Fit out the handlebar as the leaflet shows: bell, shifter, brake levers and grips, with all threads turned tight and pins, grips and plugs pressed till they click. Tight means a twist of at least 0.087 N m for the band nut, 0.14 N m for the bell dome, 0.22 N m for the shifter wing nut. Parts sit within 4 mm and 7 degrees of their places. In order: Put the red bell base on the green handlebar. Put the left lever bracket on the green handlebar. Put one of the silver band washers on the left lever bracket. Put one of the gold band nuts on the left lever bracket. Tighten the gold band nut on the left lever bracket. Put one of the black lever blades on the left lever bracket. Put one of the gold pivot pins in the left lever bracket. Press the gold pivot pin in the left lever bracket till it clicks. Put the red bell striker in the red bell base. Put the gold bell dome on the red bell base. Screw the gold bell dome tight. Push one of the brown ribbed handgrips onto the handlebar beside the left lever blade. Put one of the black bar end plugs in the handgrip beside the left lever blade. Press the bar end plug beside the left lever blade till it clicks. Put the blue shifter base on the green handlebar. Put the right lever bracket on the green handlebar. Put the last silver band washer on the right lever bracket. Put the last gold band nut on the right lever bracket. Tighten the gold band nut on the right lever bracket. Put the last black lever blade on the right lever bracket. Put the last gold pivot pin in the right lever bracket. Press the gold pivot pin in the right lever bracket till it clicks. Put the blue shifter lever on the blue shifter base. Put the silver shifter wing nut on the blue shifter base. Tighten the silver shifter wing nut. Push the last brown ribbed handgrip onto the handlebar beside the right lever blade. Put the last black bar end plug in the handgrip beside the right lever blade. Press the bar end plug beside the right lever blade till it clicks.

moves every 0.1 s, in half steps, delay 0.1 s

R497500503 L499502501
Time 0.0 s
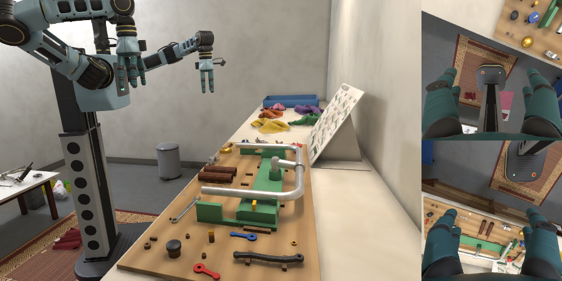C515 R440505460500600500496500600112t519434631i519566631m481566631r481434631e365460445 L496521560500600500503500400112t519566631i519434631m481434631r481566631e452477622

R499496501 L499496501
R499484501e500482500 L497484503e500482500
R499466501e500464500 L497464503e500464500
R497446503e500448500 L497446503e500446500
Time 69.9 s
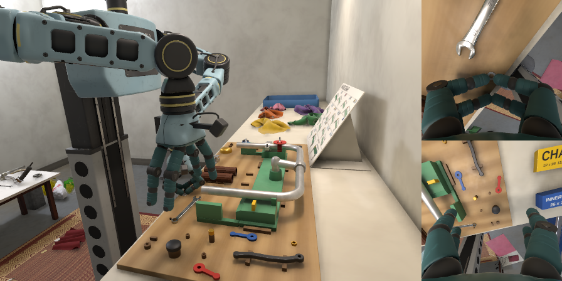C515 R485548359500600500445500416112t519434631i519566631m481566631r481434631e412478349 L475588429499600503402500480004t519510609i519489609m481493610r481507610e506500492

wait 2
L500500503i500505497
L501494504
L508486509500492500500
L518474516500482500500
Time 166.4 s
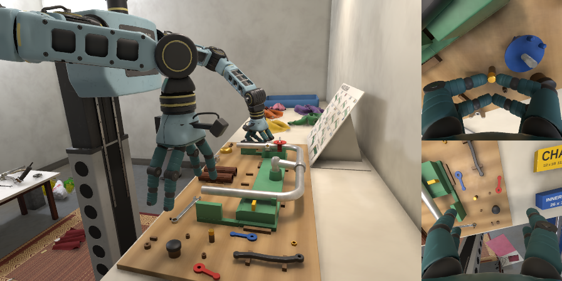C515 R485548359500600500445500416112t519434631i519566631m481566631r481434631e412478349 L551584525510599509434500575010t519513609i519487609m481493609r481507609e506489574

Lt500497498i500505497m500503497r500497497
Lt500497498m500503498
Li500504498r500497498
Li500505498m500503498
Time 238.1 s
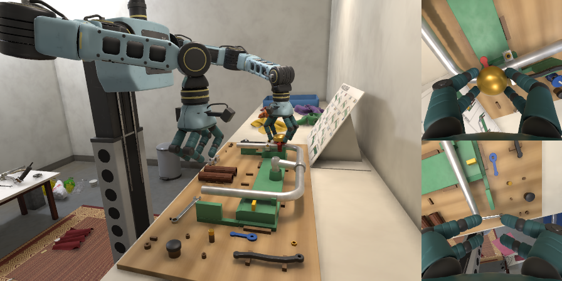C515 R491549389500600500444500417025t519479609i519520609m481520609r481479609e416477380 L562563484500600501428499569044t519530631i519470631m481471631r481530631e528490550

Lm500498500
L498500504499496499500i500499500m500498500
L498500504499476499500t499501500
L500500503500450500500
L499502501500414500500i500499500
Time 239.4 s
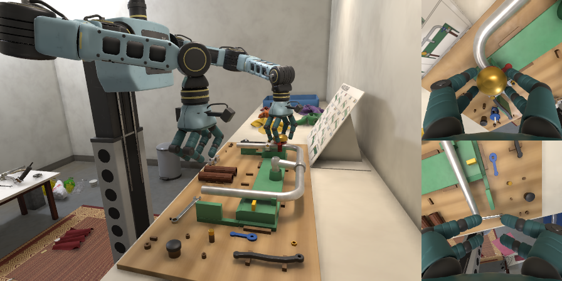C515 R491549389500600500444500417025t519479609i519520609m481520609r481479609e416477380 L562562484499600500420500440047t518532631i519468631m481468631r481531631e527491550

L497500503500346500500
L497500503501346499500
L499500501501348499500
L500502503501348499500
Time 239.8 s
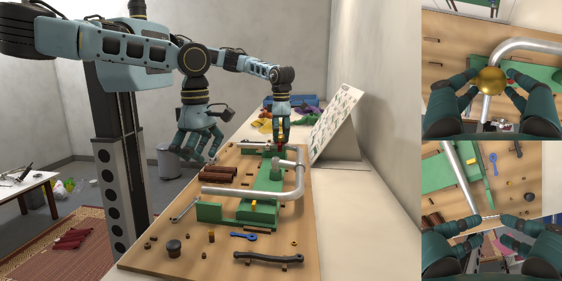C515 R491549389500600500444500417025t519479609i519520609m481520609r481479609e416477380 L562562484499600500492500400047t518532631i519468631m481468631r481531631e527492551

L499502501500348500500
L499502501500346500500
L499500501500346500500
L500502503500346500500
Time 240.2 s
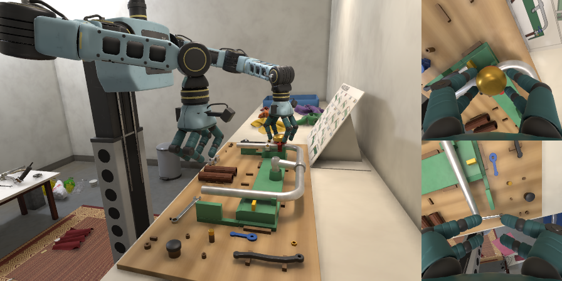C515 R491549389500600500444500417025t519479609i519520609m481520609r481479609e416477380 L562562484500600500569500427047t518532631i519468631m481468631r481531631e527493551

L499500501500346500500
L497502503500346500500
L498500504500348500500
L500502503500348500500
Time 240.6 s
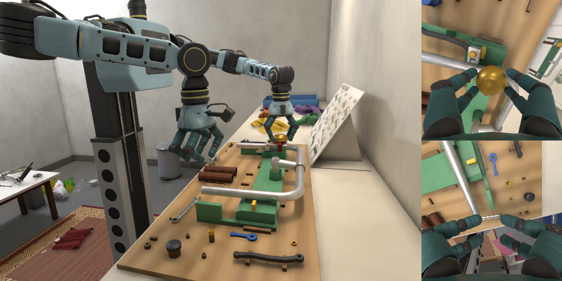C515 R491549389500600500444500417025t519479609i519520609m481520609r481479609e416477380 L562562484500600500600500503047t518532631i519468631m481468631r481532631e527494551

L499502501500348500500
L499502501500346500500
L499500501500350500500
L499500501500370500500
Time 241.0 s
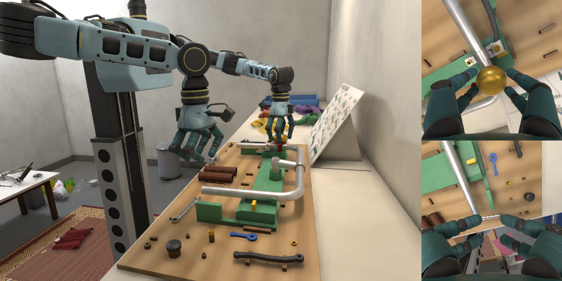C515 R491549389500600500444500417025t519479609i519520609m481520609r481479609e416477380 L562563484501600500565500576047t518532631i519468631m481468631r481532631e526496551

L498502504500396500500
L498502504499434501500
hold
L499500501500486500500
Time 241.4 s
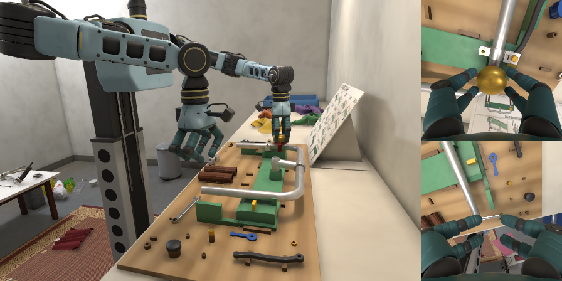C515 R491549389500600500444500417025t519479609i519520609m481520609r481479609e416477380 L562563484500600500508500600047t518532631i519468631m481468631r481532631e526497551

hold
hold
hold
Lt500494500i500506500m500506500r500494500
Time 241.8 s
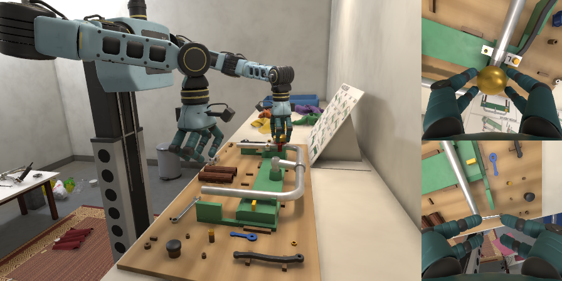C515 R491549389500600500444500417025t519479609i519520609m481520609r481479609e416477380 L562562484500600500502500600047t518532631i519468631m481468631r481532631e526497551

Lt500499500i500502500m500502500r500498500
L499502501t500496500i500508499m500508499r500493499
Lt500496500i500504500m500505500r500495500
Li500501500
Lt500498500i500504500m500503500
